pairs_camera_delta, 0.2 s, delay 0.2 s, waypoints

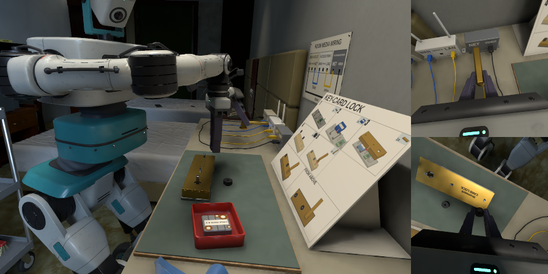R 31 33 778, -4 95 30, -20 -30 93, 26. L 176 -65 1033, 54 82 20, -9 29 -95, 21. Base. Camera 344, 4 -95 -30

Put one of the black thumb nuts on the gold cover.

R: position x=-16 y=-2 z=+11 rotation rx=+0.2 ry=-5.9 rz=-1.9 grip=-10 | L: position x=+0 y=+0 z=+0 rotation rx=+0.2 ry=-0.1 rz=-0.2 grip=-10 | base forward=+0 left=+0 turn_left=+0.0
